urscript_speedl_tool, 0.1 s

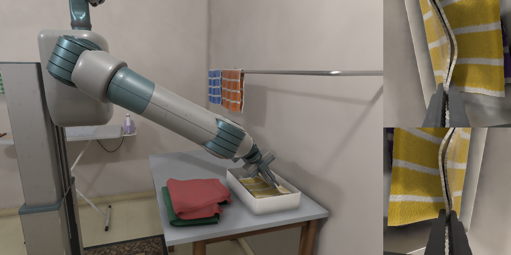R 364 492 939, 60 78 15, 76 -62 18, 6. L 323 494 1109, 60 79 16, -76 62 -19, 6. Base. Camera 1392, 0 24 97, 100 0 0

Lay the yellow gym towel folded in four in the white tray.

speedl(in_tool([-0.002, -0.071, 0.008, 0.10, -0.02, -0.02]), a=5) # right
rq_move(246) # right
speedl(in_tool([0.000, 0.071, 0.005, -0.09, 0.03, -0.02]), a=5) # left
rq_move(245) # left
set_base([0.000, 0.000, 0.00])
